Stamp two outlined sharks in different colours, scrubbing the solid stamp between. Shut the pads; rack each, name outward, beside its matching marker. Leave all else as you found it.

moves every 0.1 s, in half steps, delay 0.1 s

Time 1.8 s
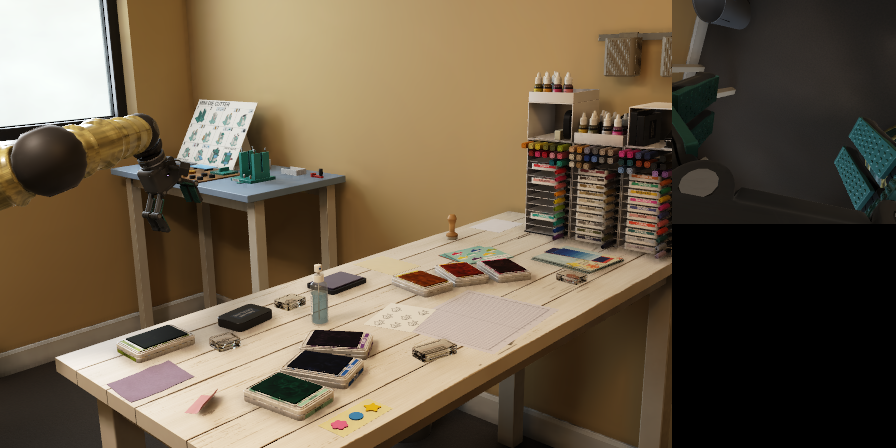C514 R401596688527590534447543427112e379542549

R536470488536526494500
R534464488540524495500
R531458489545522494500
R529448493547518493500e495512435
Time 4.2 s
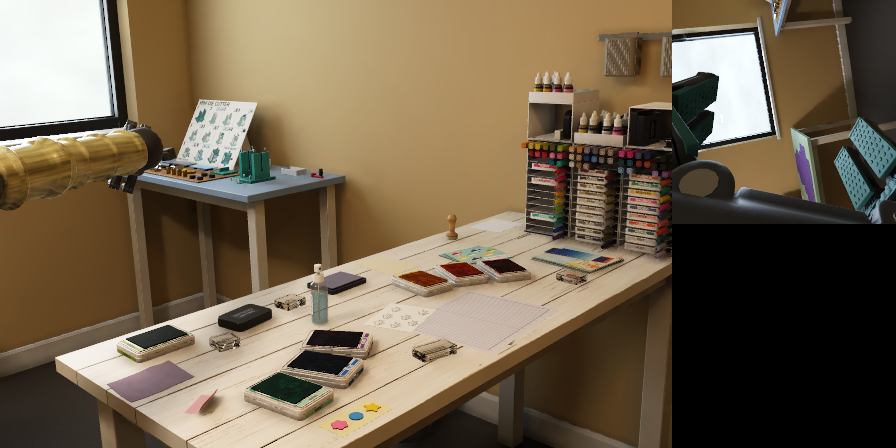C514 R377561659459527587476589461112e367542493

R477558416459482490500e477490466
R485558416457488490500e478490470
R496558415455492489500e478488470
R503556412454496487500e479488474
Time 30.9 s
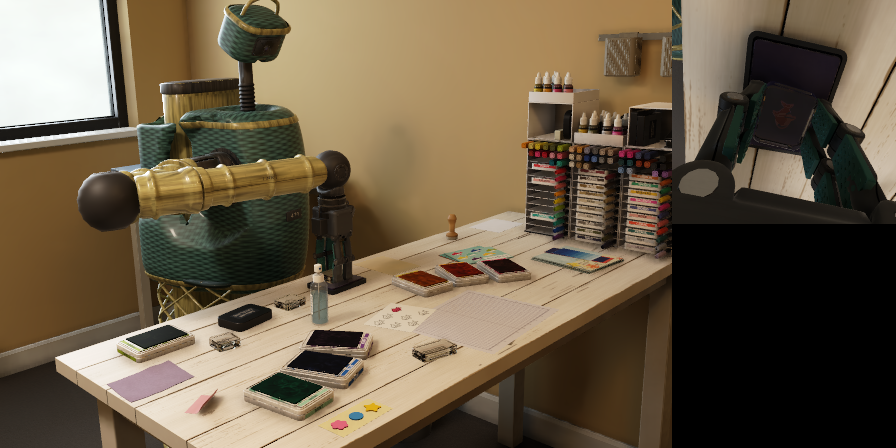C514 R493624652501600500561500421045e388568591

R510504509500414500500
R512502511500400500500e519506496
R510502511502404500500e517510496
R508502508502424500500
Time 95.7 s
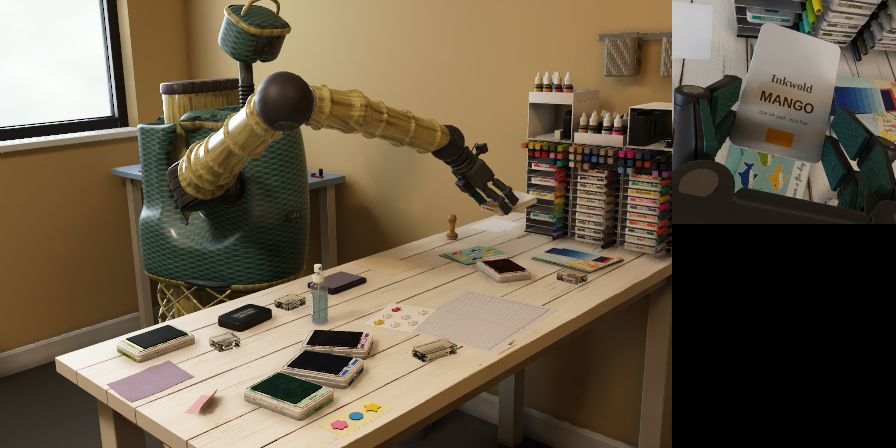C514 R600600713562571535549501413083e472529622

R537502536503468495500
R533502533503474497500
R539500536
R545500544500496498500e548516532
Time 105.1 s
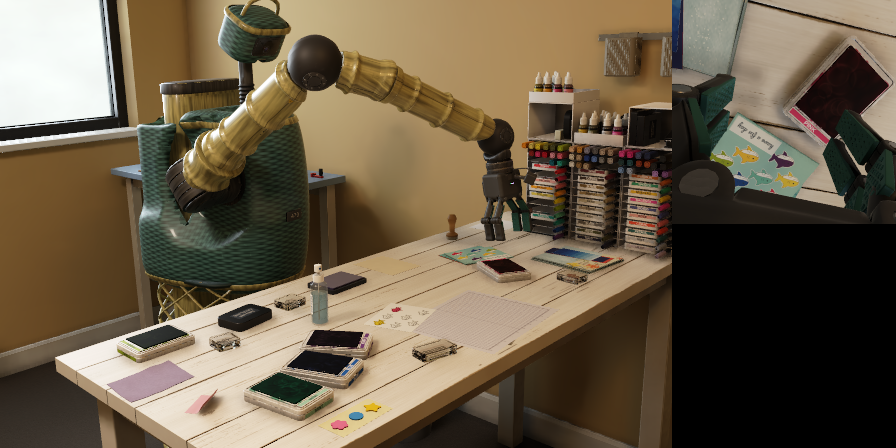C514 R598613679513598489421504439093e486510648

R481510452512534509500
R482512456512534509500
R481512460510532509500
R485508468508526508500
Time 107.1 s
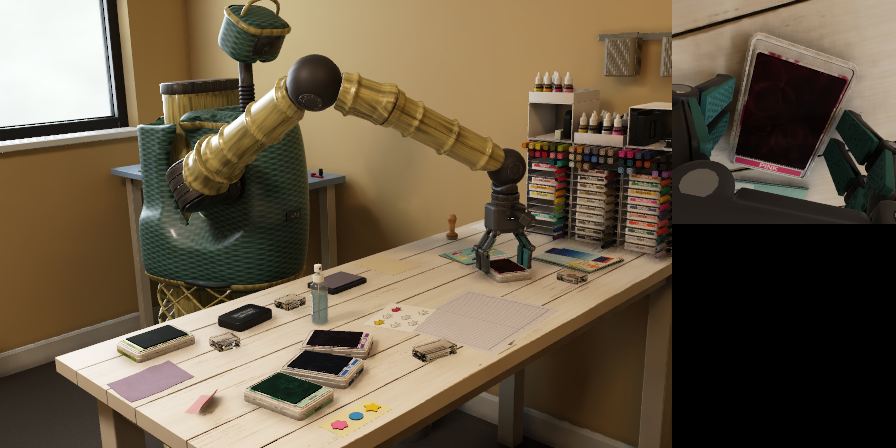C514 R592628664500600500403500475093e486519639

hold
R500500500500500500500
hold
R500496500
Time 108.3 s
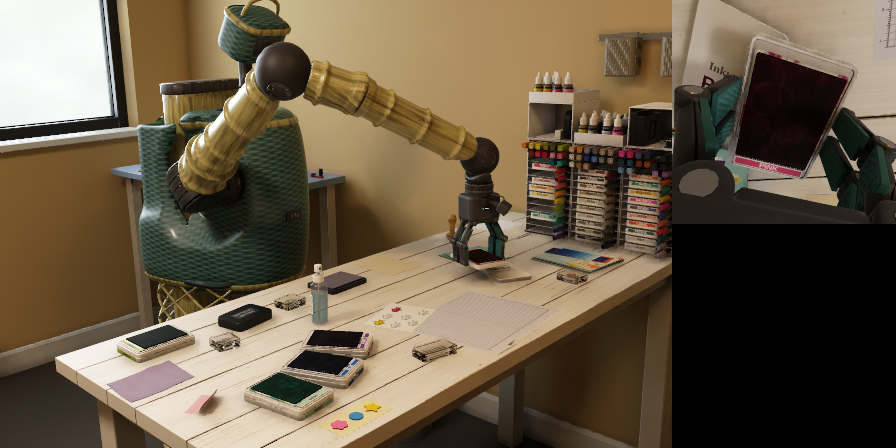C514 R574620660501600500409501459083e468512631

R439520487501484502500
R465536491501492502500
R486542497
R496538501e512516495
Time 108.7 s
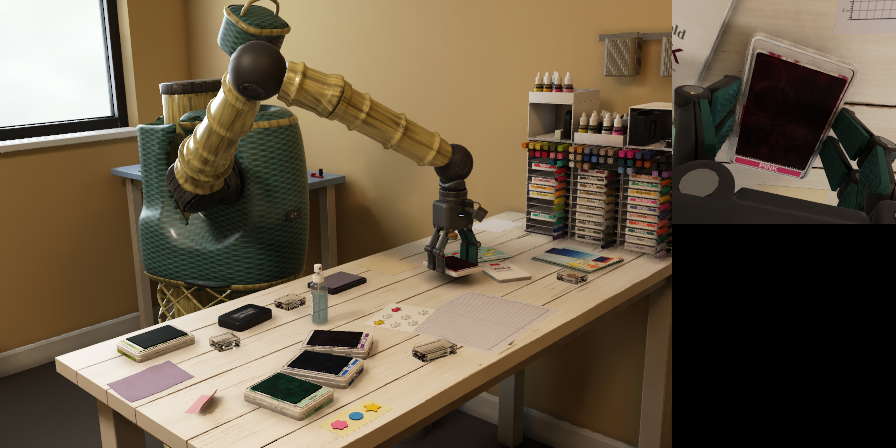C514 R561626657500600501415501448083e459513624

R500526502e509514496
R500514500e505508497
hold
hold
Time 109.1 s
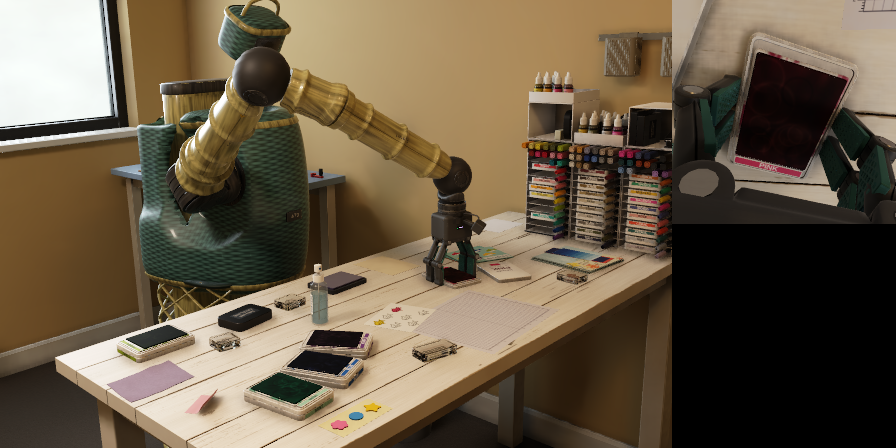C514 R560630657500600500415500448083e460515624

R500502500
hold
R500502500500500500510
hold
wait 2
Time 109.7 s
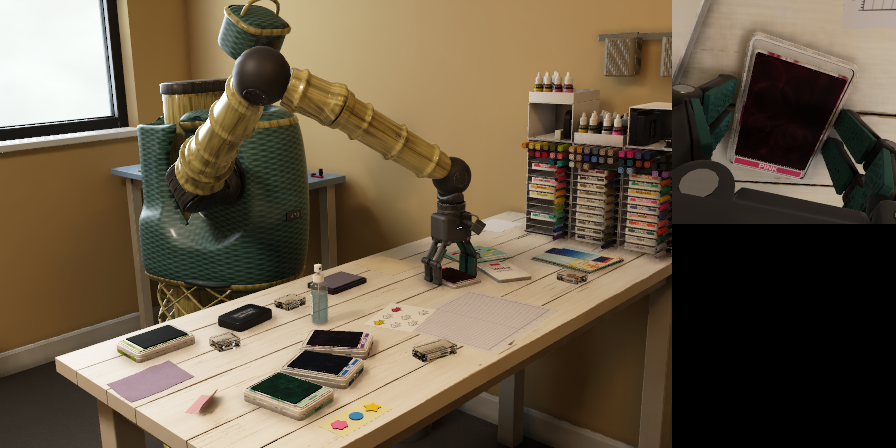C514 R560631657500600500415500448094e460515624

R502494500
R502472500
R506450501
R527446509500508500500e504484515
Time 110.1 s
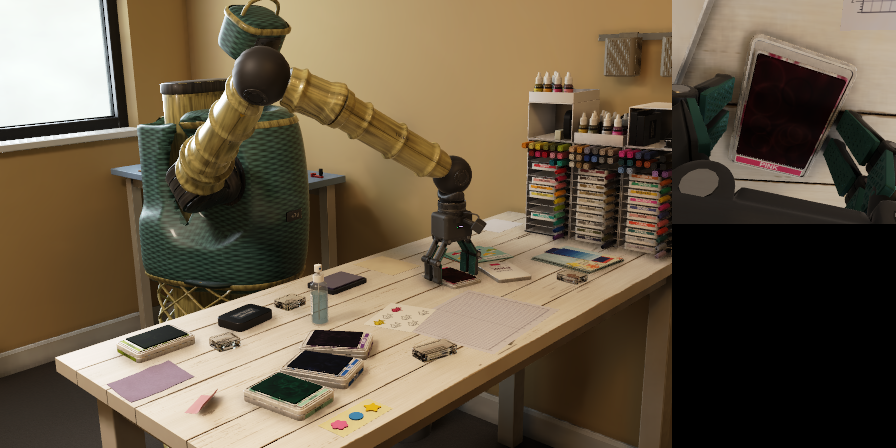C514 R561627657501600500415501448093e459512625

R554460513500516500500e533494525
R580480518500520502500e561504536
R592490518500524500500e576510541
R596498521500526500500e580516544
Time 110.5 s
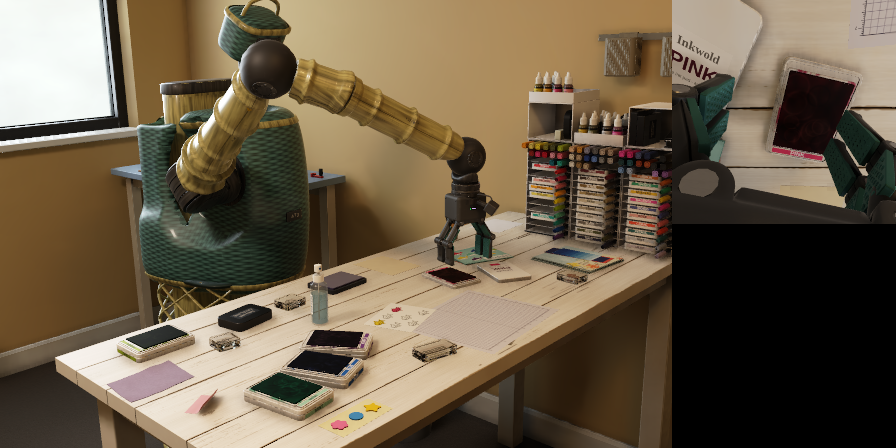C514 R571619659500600500410500456093e466512629

R590500518498524500500e574518543
R570500515499518498500
R547498511500514498500
R523498506
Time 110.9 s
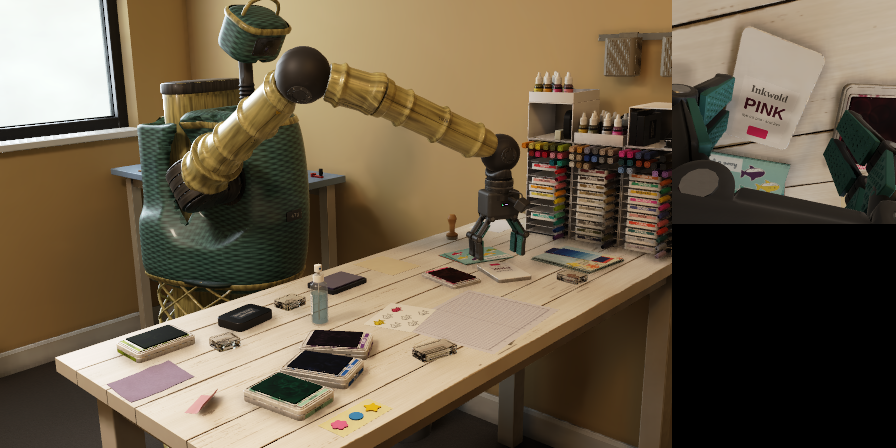C514 R590619664500600500404500473093e483516639

hold
hold
hold
R498516500498500500500
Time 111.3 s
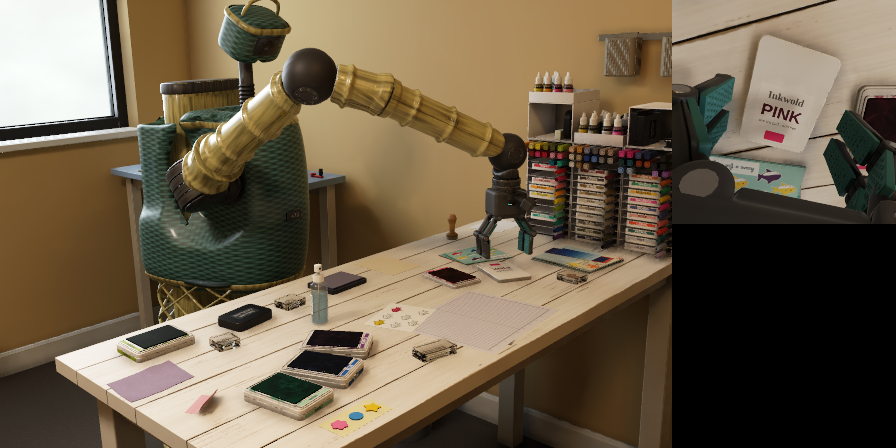C514 R592619664500600501403501475093e483516640

R499532498
R499536498
R499532498e506516493
R500528502e504516493
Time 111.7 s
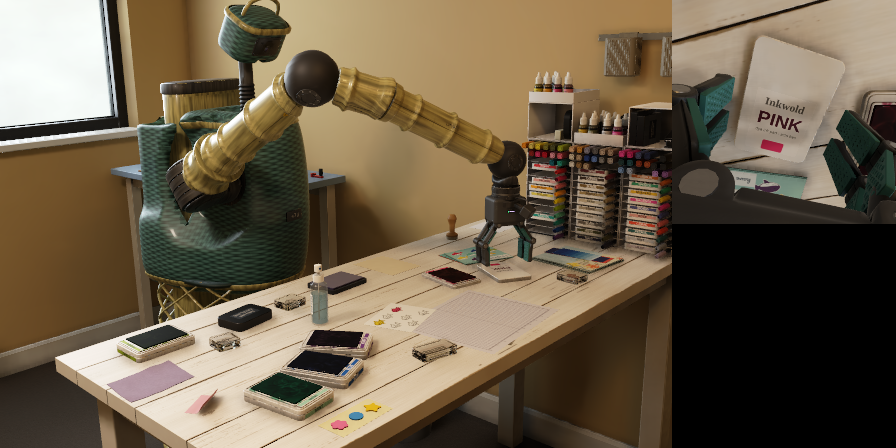C514 R592624664500600500403500475094e485518640

R500524502
R500516500
R500510500
R500504500500500498500
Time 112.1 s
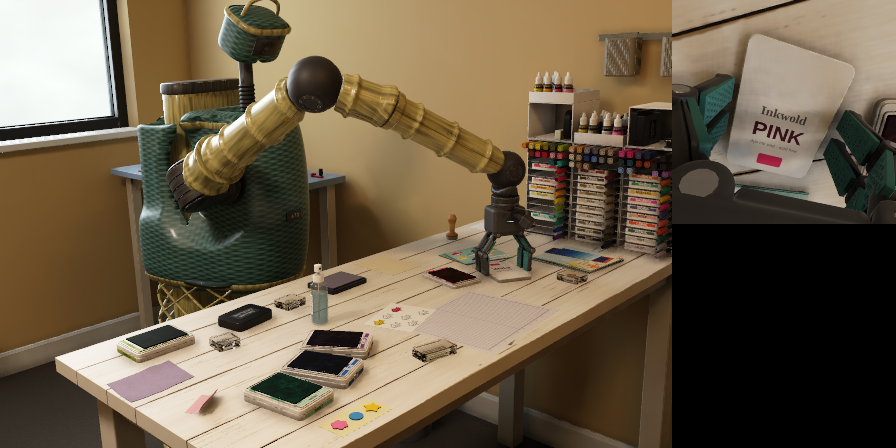C514 R592629664500600500403500475094e486520639

hold
hold
R500498500500500500479
hold
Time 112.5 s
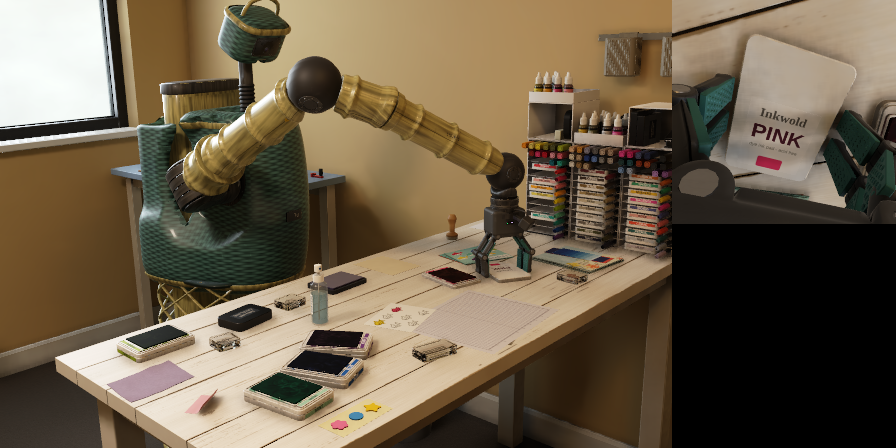C514 R592630664501600500403501475093e486520639

hold
R500500502
R500496502
R498472500
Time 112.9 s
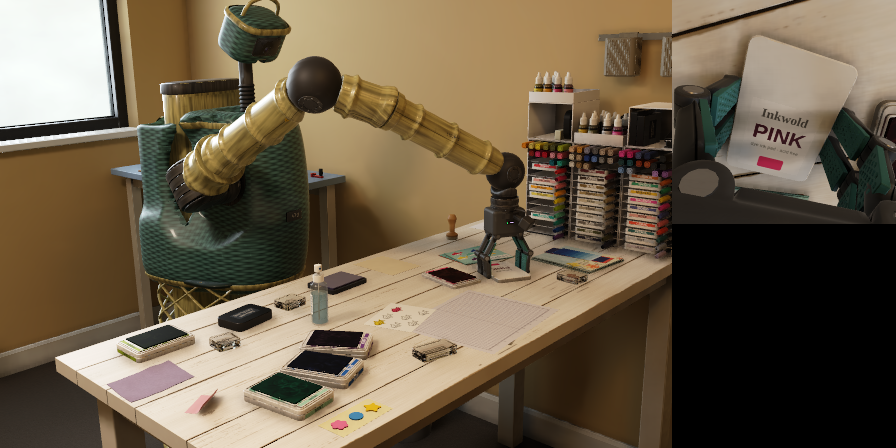C514 R592630664501600500403501475083e486520639

R490452498500498500500
R459456492500490500500e457474481
R425478486500480500500e433476461
R404494479502474500500e421480452
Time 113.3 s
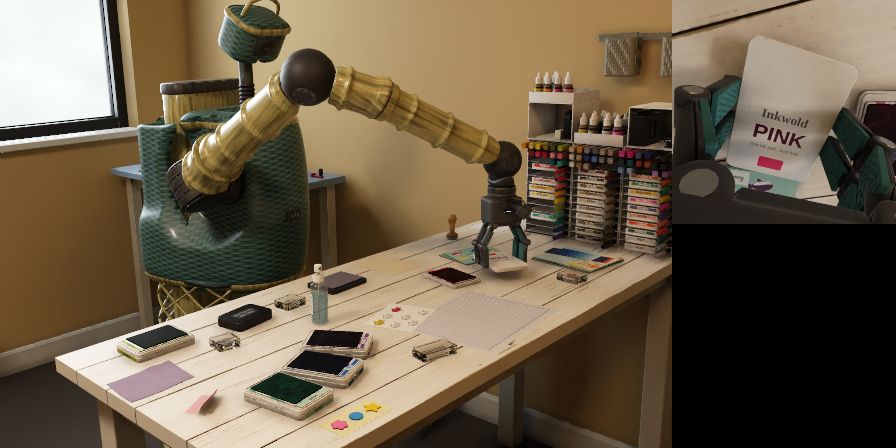C514 R586622663501600500405501470083e477515635

R400498478501474502500e419482453
R408500482500474502500e424488459
R419502484500476502500e433494463
R443514490501484502500
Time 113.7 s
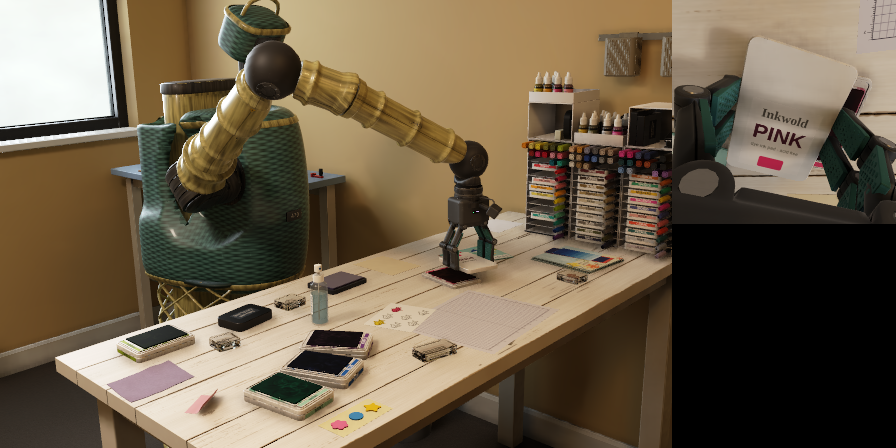C514 R568622659502600500411502454083e464512628

R470524495
R490520498
hold
hold
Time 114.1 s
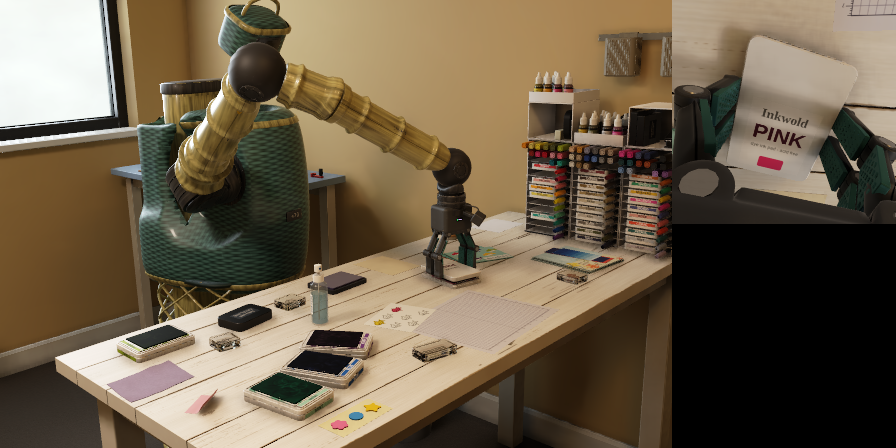C514 R560626657501600501415501448083e458513624

hold
hold
hold
R501506502
R503512503500500502500
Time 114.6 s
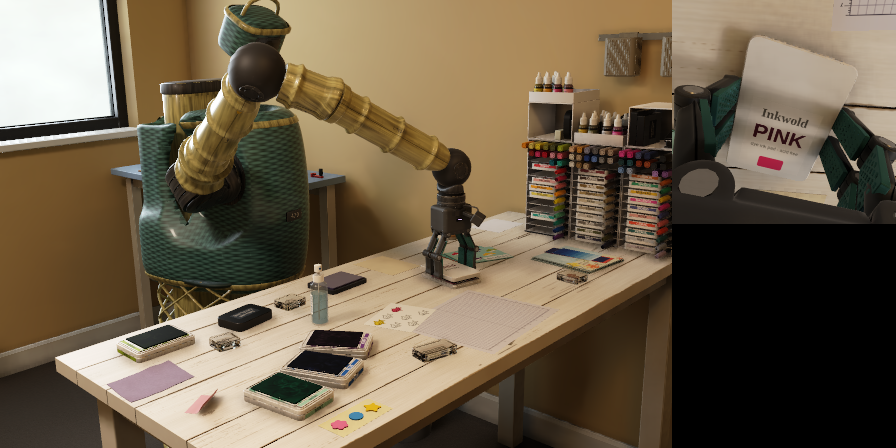C514 R560626657501600501414501448083e458513624

R502512500
R500508500
R500508502
R500510502
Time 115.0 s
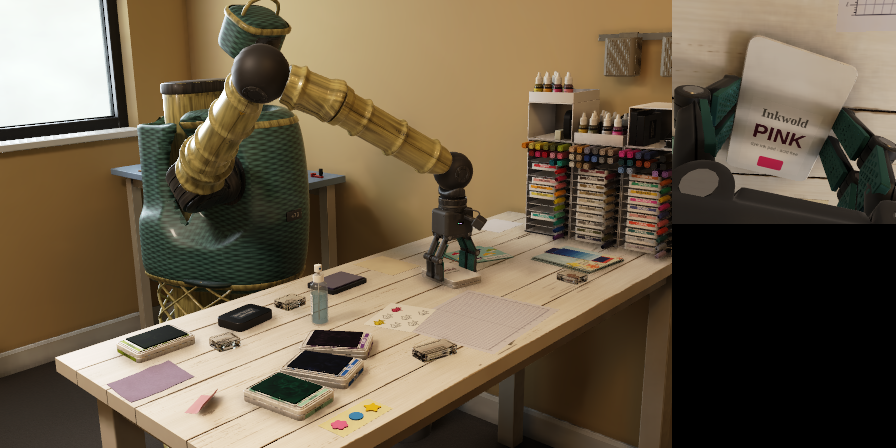C514 R561628657500600500414500448083e460513624

R500514502
R500520500
hold
hold
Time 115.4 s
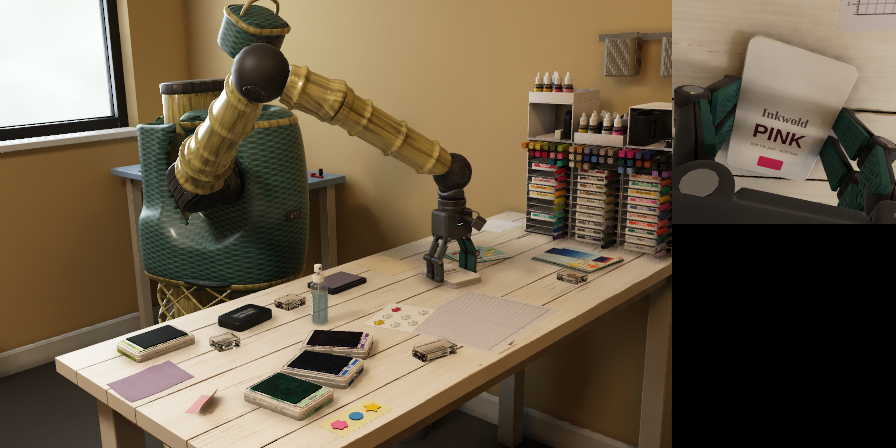C514 R561628657501600500414501448083e460513624

R500510500500500502511
R498502501e500502500
R497496505495500497500e498490508
R496490507486500490500e497470522
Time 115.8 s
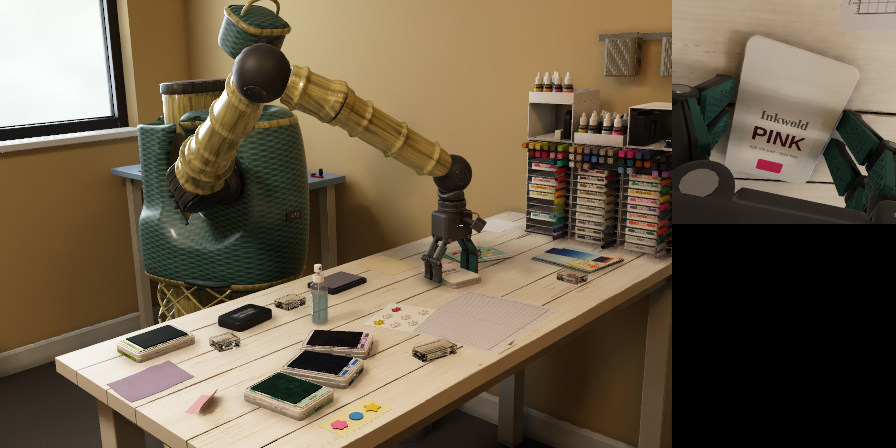C514 R561629657500600500414500448095e460513625

R495492511479500487500e503452540
R492494515473500485500e507440555
R490492514471500485500
R490492514471500485500
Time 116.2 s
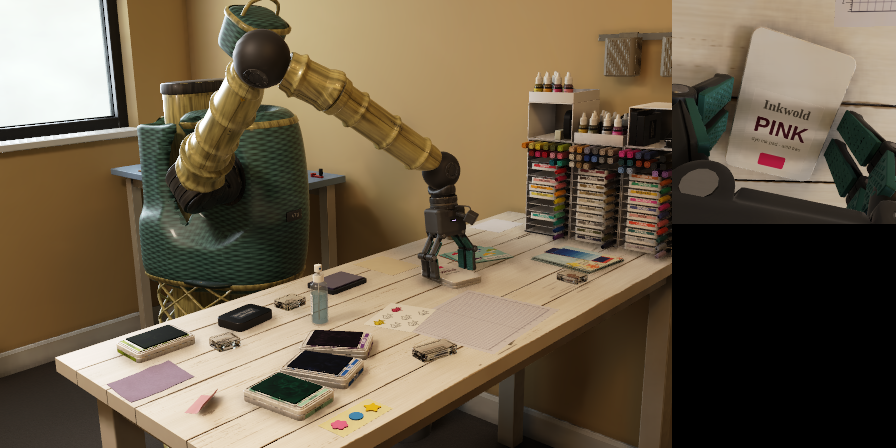C514 R559628659511598483414500448095e461501636

R490492514471500483500
R490494514473500483500e521446581
R490494514473500485500e524454580
R493494513475500486500e526462578
